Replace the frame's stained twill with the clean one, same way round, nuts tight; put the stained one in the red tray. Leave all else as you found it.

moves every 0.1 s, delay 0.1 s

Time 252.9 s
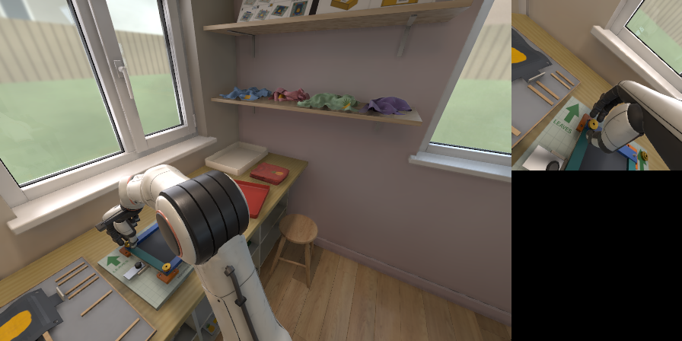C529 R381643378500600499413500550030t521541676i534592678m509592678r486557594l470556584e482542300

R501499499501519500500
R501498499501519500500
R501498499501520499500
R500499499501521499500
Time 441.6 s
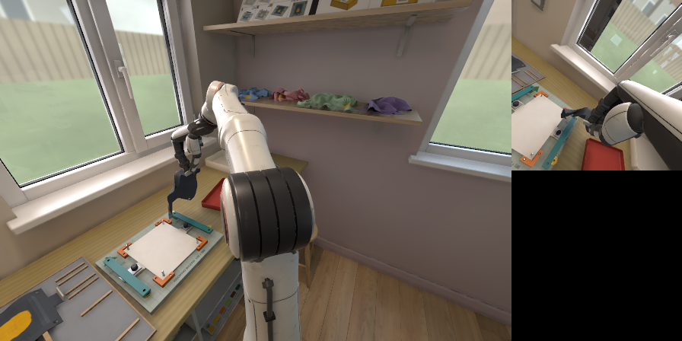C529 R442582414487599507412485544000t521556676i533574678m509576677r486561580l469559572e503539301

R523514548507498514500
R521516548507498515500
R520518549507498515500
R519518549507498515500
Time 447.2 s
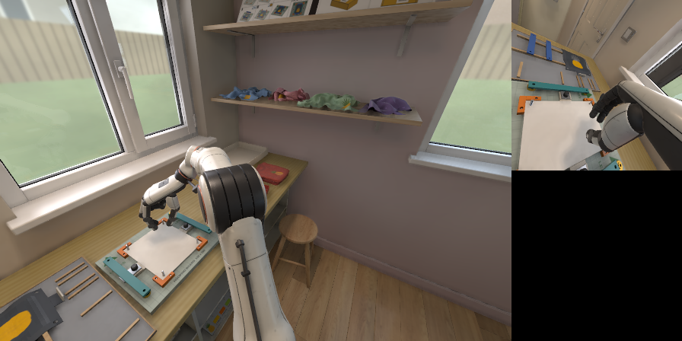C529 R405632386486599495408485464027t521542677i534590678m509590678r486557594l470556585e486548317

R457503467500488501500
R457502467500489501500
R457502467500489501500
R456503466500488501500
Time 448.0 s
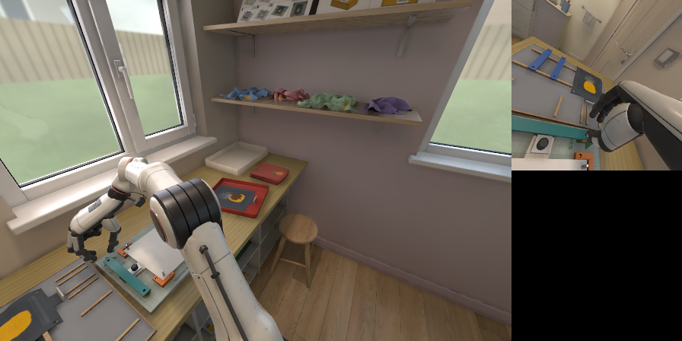C529 R366635356490599491427486433027t521542677i534590678m509590678r486557594l470556585e464559318

R457503467500488500500
R462509471500488501500
R469515476500488502500
R483521487500490501500
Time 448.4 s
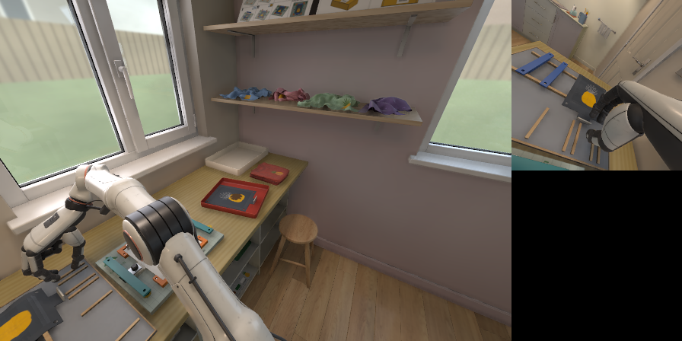C529 R349638343493599489442487420027t521542677i534590678m509591678r486557594l470556585e450572319

R495523496499493501500
R501515501
R502504501500499501500
R502498500
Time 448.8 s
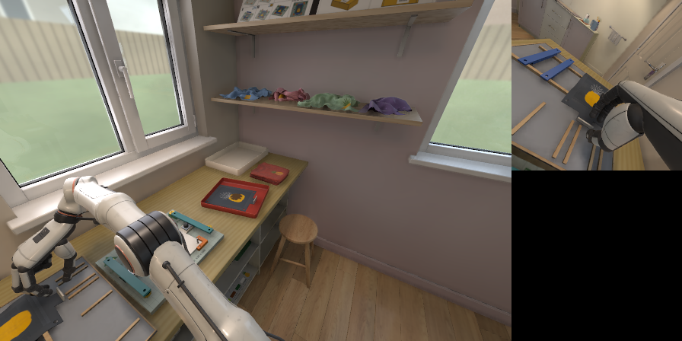C529 R346646341493599488449487415027t521543677i534590678m509591678r486557594l470556585e446578320

hold
hold
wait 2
R502498501
hold
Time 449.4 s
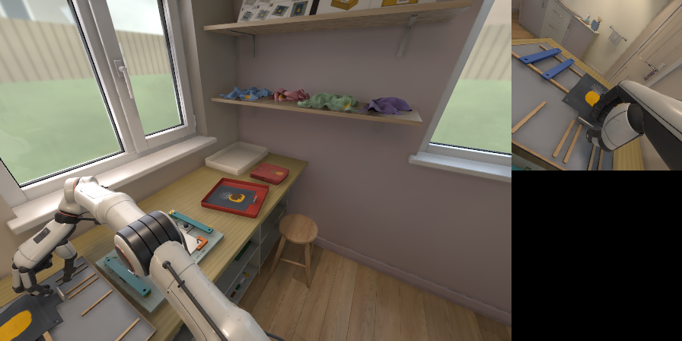C529 R346646341493599489449487415027t521543677i534590678m509591678r486557594l470556585e446577320

hold
hold
R503504496500501500500t500506500i500494500m500496500
R505509492
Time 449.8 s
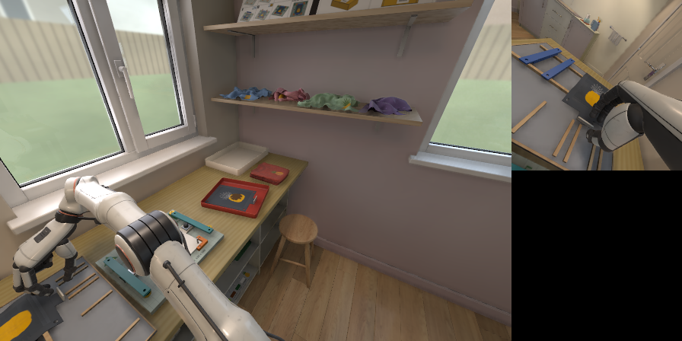C529 R346646341493599489449487415027t521543677i534590678m509591678r486557594l470556585e446577320

R504511493i500494500m500496500
R503509497t500505500i500494500m500496500
R502505499t500505500i500494500m500496500
Rt500505500i500494500m500496501
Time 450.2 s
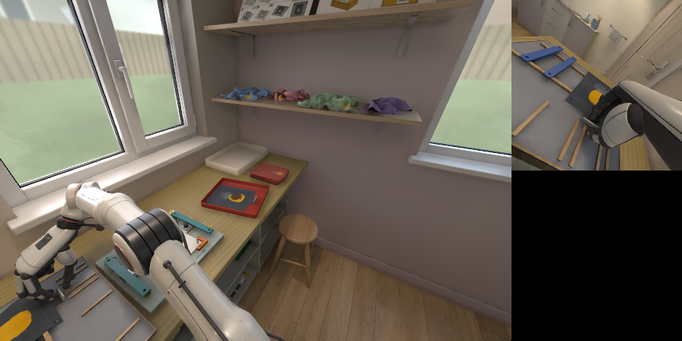C529 R347651339493599489449487415014t522549677i534583678m509586678r486557594l470556585e447575319

R501499500t500505500i500494500m500496501
Rt500505500i500494500m500495500
Rt500500499i499498499m500494499
R501498500t500500499m500494499
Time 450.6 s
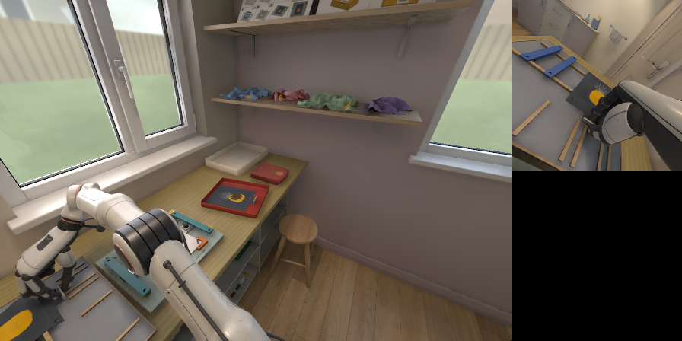C529 R347651339493599489449487415003t522554677i535577679m509580679r486557594l470556585e447575319

R501492500t500502499i499497499m500498500
R501482499501501499500t501511497i499493498m500498498r500500498l501500499
R500471496506502497500t502520494i498490497m500495496r500500496l501500496
R499465492510502494500t502525492i497487496m499491495r500500496
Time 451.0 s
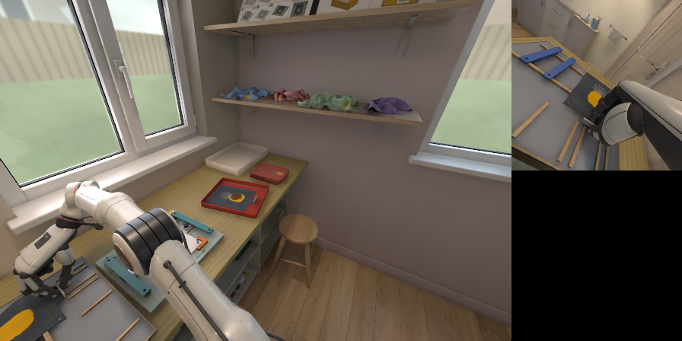C529 R347646338494599490447489416000t521555676i534575678m509577678r486557593l470556584e448572317

R499457488511504493500t502523492r500500496l501501496
R500453486510507494500i497487495m499490495r500500496l501501496
R501450483507509496500t503522492r500500496
R501451481503510497500i497488495r500501496l500501497
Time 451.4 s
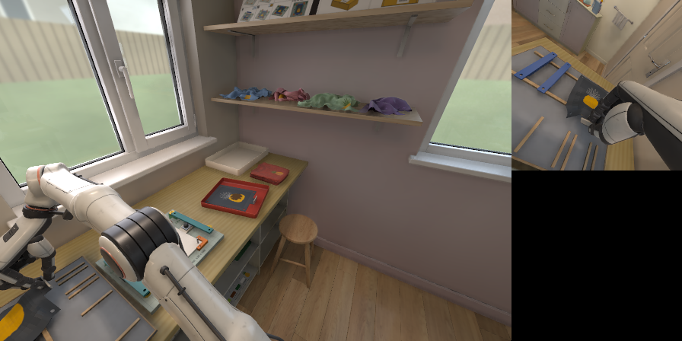C529 R347628334504600505440507420000t521556676i534574679m508577677r486557587l470557579e450565308

R502454479500512499500r499501496l500501497
R503455477499515502500
R505457477498516503500r499501496l500501497
R507461482497516503500
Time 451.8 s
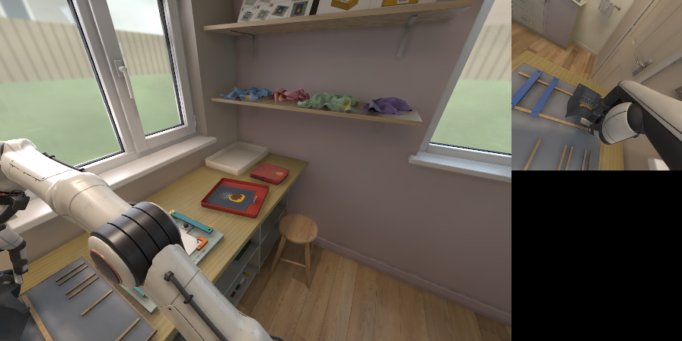C529 R347608324505600505425507434000t521556676i534574679m508577677r486558583l470558575e458555301

R509466488498517503500
R512470493499517503500r500502499l500501498
R513473495499517502500
R513474497499517502500
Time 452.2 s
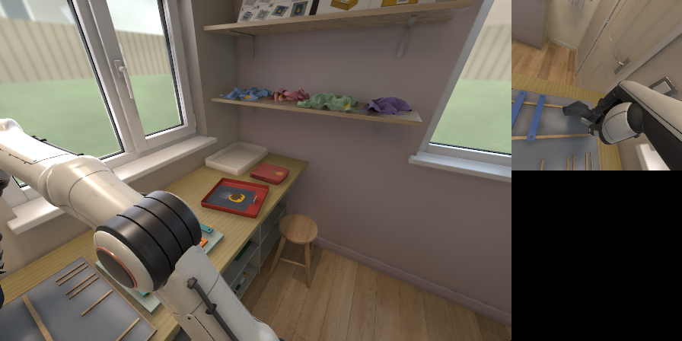C529 R350595320503600502412503452000t521556677i534574679m508577677r486559580l469559573e467547296

R512476497500515502500r500502499
R511480498500513501500
R507488499500508501500
hold
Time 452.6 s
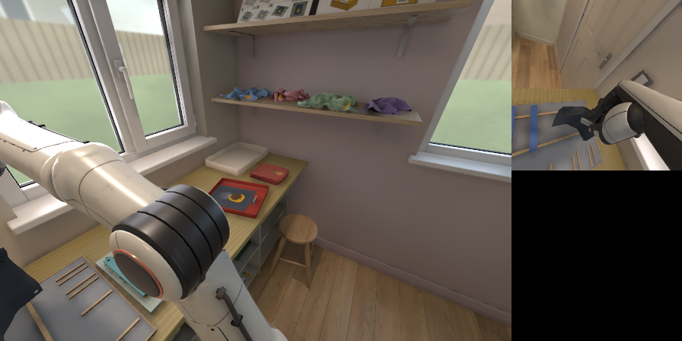C529 R355585318500600500403500476000t521556677i534574679m508577677r486561579l469560572e478541290

hold
hold
hold
hold
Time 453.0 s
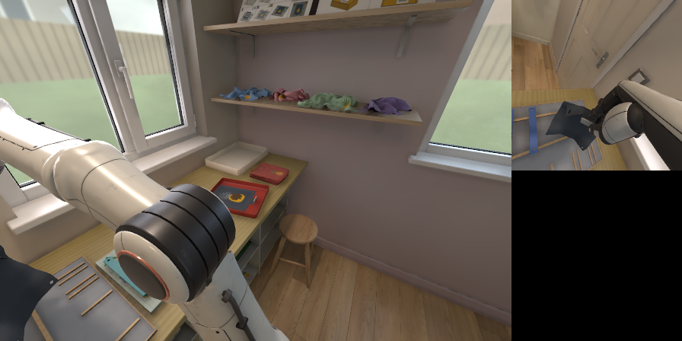C529 R355585318500600500403500477000t521556677i534574679m508577677r486561579l469560572e478541290

R510499512501505498500
R519498524501510497500
R525496533500514498500
R528496539500517497500
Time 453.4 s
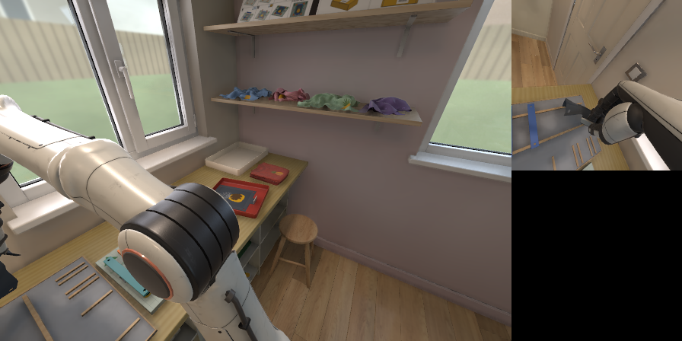C529 R359585323503600501401503484000t521556676i534574679m508577677r486561579l469560572e480541290

R530497541501518496500
R530497541501518495500
R530497541500518495500
R530497541500517496500
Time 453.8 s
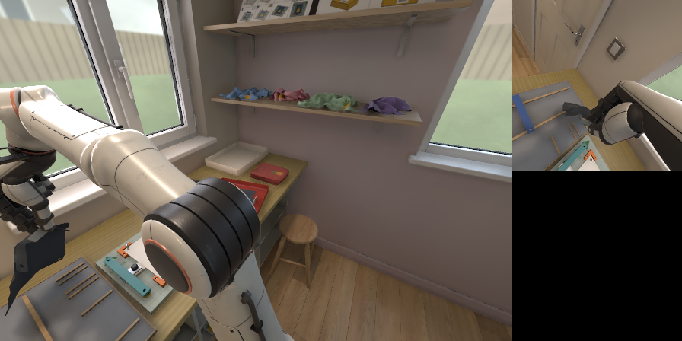C529 R371584341507600499401508511000t521556677i534574679m508577677r486561579l469560572e485539290

R531497542500517496500
R530498541500517496500
R527499543500517496500
R523499544500516496500
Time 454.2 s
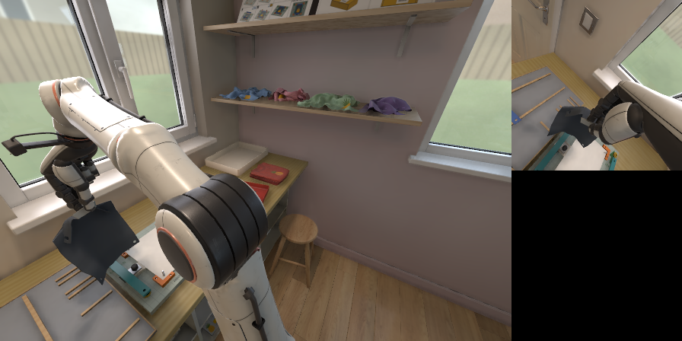C529 R384583359512599495408513537000t521556677i534574679m508577677r486561579l469560572e487539292

R515500547500512497500
R506503547500507498500
R497505545501503500500
R492507541t504522492m499489495
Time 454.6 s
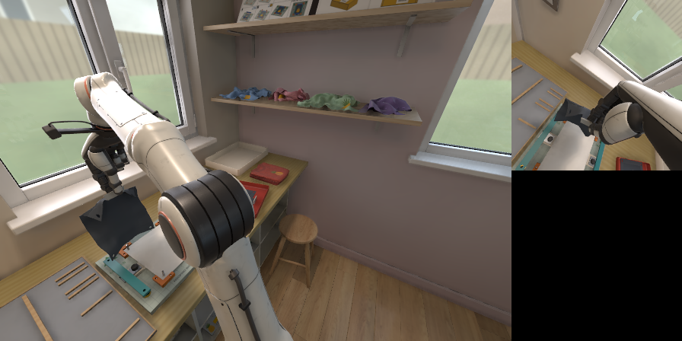C529 R391583379514599491417517553000t521556677i534574679m508577677r486561579l469560572e482543301

R491512536501500500500
R493518530500500499500
R499524515499500497500
R508527501498500496500
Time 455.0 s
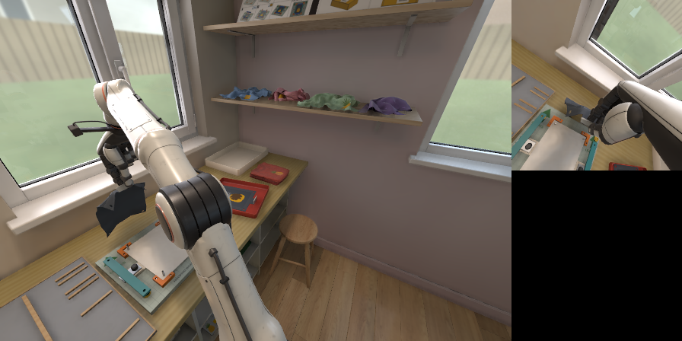C529 R387589395515598490417517553000t521556677i534574679m508577678r486561579l469560572e474552314

R521521487498500496500
R532512480499500496500
R537508478499500496500
R536510478498500497500
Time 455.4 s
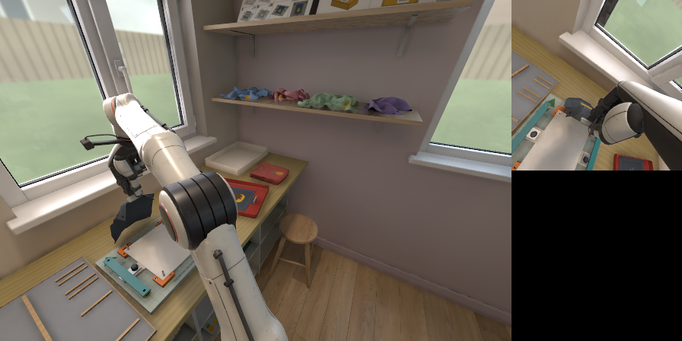C529 R398599390521597487419525553000t521556677i534574679m508577678r486561579l469560572e481545307

R535514479
R535517479
R533520480
R530522482501500500500
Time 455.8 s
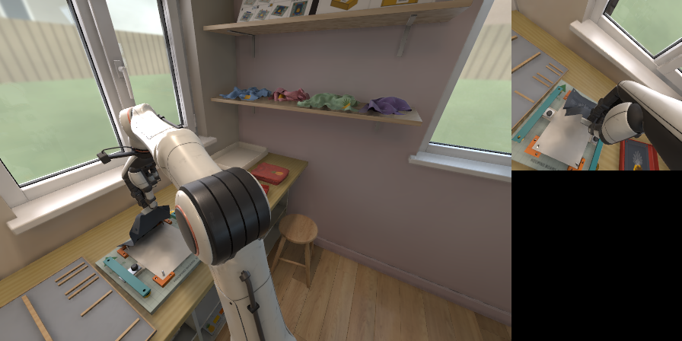C529 R413606381523596486419527553000t521556677i534574679m508577678r486561579l469560572e493539295

R527522484501500501500
R524522485501500503500
R522523487502500503500
R521523488502500503500
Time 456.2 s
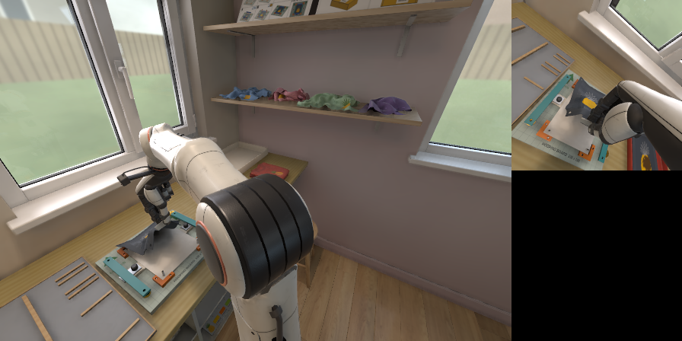C529 R422615375520597487419524553000t521556677i534574679m508577678r486561579l469560572e499536287

R518522489502500503500
R516522491502500503500
R514522492502500503500
R512521493502500503500
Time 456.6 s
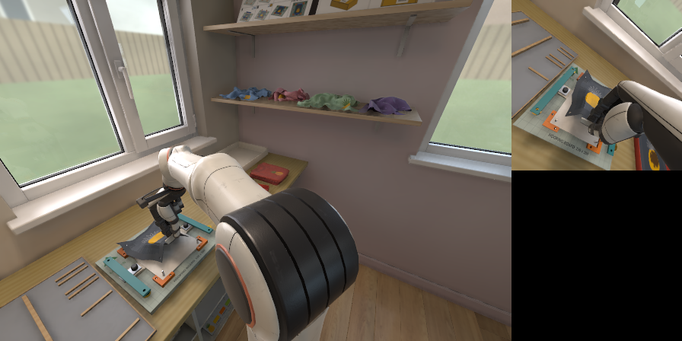C529 R430626371516598491418518554000t521556677i534574679m508577678r486561579l469560572e505535279

R510519494502500503500
R508517495502500503500
R506516496
R505515497499500499500
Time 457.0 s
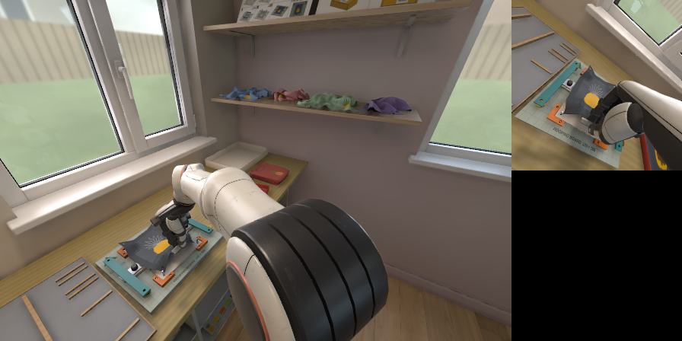C529 R434636368511599494417512554000t521556677i535574679m508577678r486561579l469560572e508535275

R503513499498500497500
R501511500498500496500
R499506500498500497500
hold
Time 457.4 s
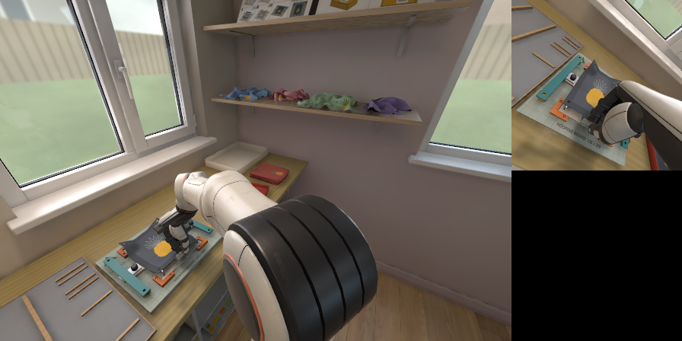C529 R435641367514599492417517554000t521556677i535574679m508577678r486561579l469560572e506535277

hold
hold
hold
hold
hold
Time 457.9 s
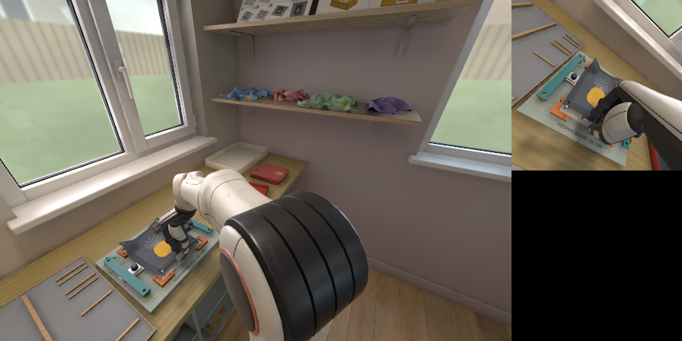C529 R435641367515598491417518554000t521556677i535574679m508577678r486561579l469560572e506535278

R500500499
hold
hold
hold
R499499500498501496500
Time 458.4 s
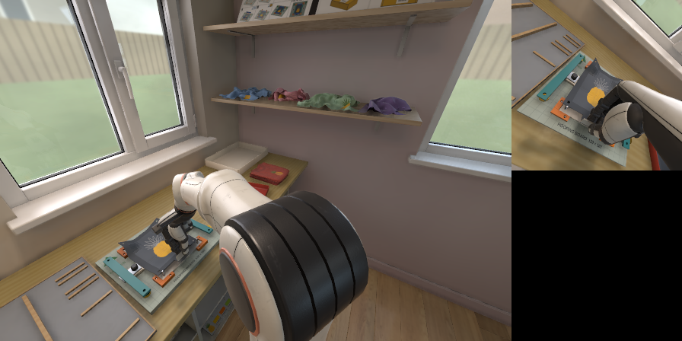C529 R435641367515598491417518554000t521556677i535574679m508577678r486561579l469560572e506535278

R497497502496502491500
R496497503494502488500
R496497503493502486500
R496497503493502485500
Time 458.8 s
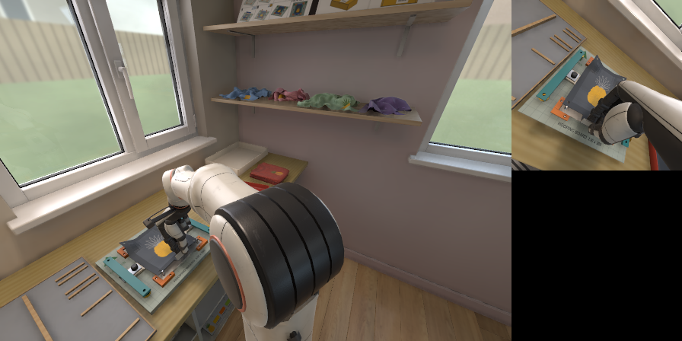C529 R435640367526595485421530554000t521556677i535574679m508577678r486561579l469560572e502536284

R495496503492502484500
R496495503492502484500
R496495503491501484500
R496495502491500486500
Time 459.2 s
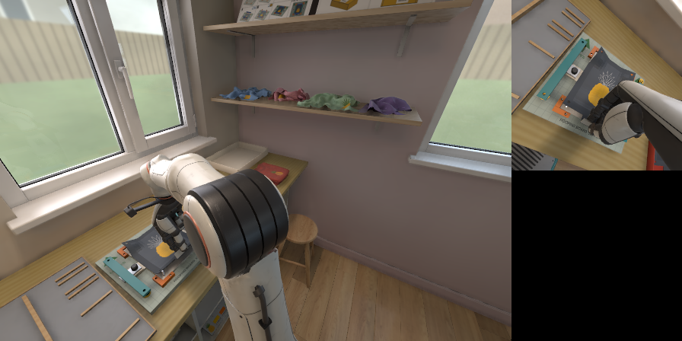C529 R434638368546585473433553552000t521556677i535574679m508577678r486561579l469560572e492539295

R497496502492499488500
R500497500495499491500
R503498498497500495500
R505499497499500499500
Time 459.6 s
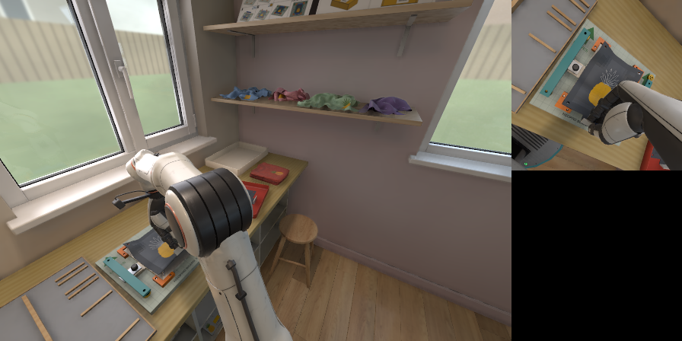C529 R434636368561571464445570545000t521556677i535574679m508577678r486561579l469560572e482544305

R506500497501500502500
R505500497
R505500497502500502500
R504501498502500503500
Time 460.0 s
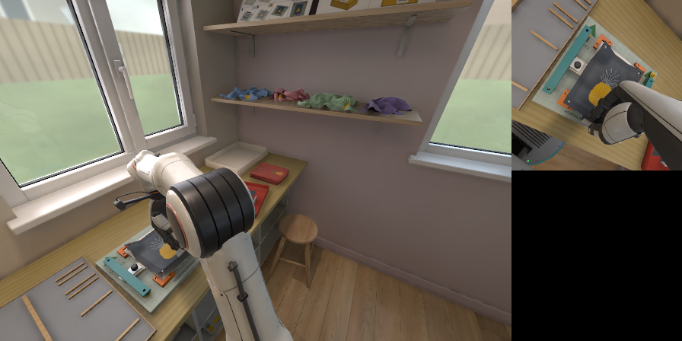C529 R435636367560572464444569545000t521556677i535574679m508577678r486561579l469560572e484543304

R504500497503500505500
R504501497504500507500
R505501497506500510500
R506501497507500512500
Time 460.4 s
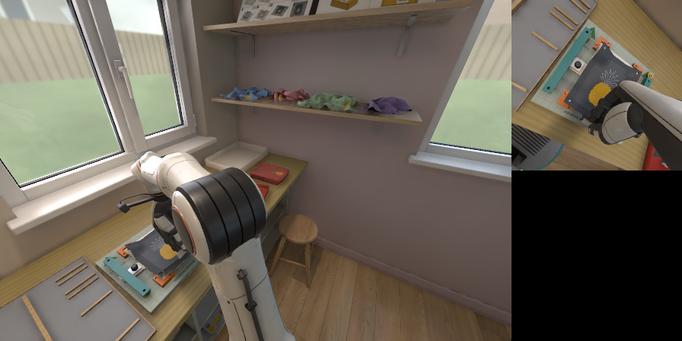C529 R436637367553578469438562549000t521556677i535574679m508577678r486561579l469560572e490539297

R506501497508500513500
R507503496508500514500
R508504496509500515500
R508504495509500516500t504521492i496487495m500489494
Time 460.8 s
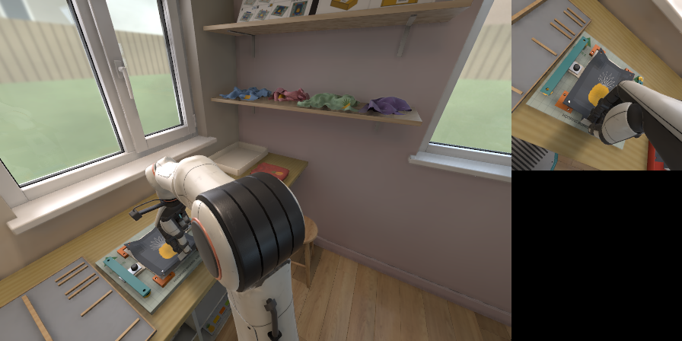C529 R438639366539589477429545554000t521556677i535574679m508577678r486561579l469560572e498537288

R507504495508500515500
R507504497507500512500
R505503498505501509500
R503502499503501505500
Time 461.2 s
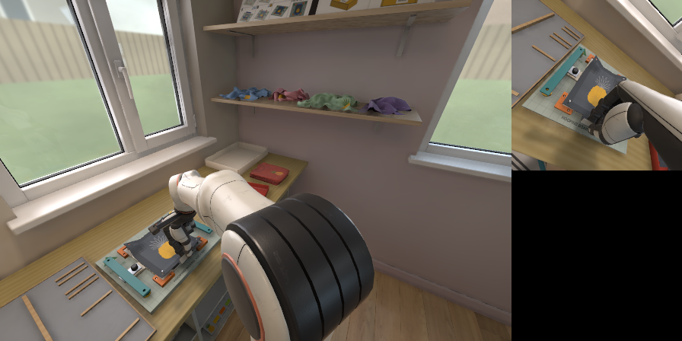C529 R439642365520597489421523558000t522556677i534574679m509576677r486561579l469560572e507535276

hold
hold
hold
R501501499501500502500t502511497i498494498m500495498
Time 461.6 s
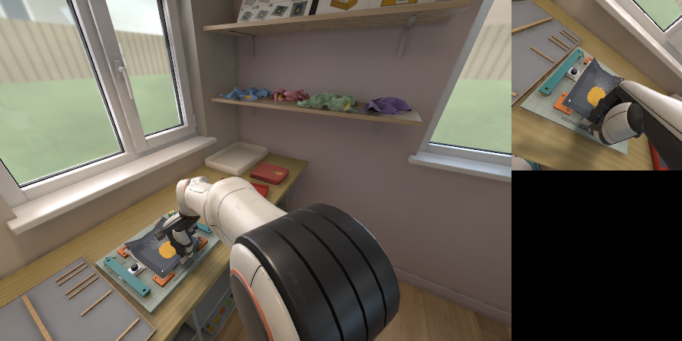C529 R440642365515598491421517559000t522556677i534574679m509576677r486561579l469560572e509535274

R502503498502500504500t500501500i500499500m500499500
R504504498503500505500t500499500i500501500m500501500
R503504499503500505500t500499500i500501500m500502500
R502503499t500499499i500502499m500502499
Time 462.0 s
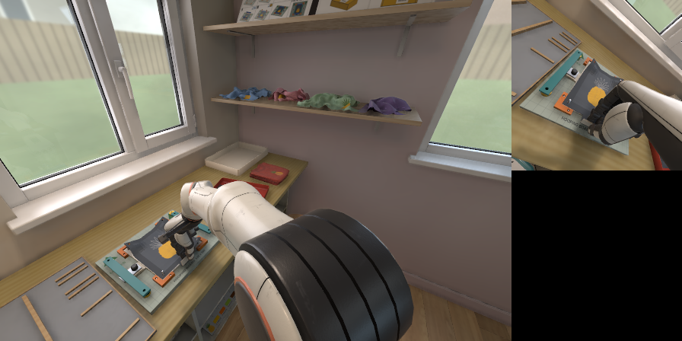C529 R440644365510599494420512559001t521554677i534575679m509577678r486561579l469560572e510535271

Rt500498500i500503500m500503500
Rt500491499i500510499m500508500r500497504l501498505
Rt500487500i499516500m500513501r500498504l500498504
Rm500512500r500497509l501497508
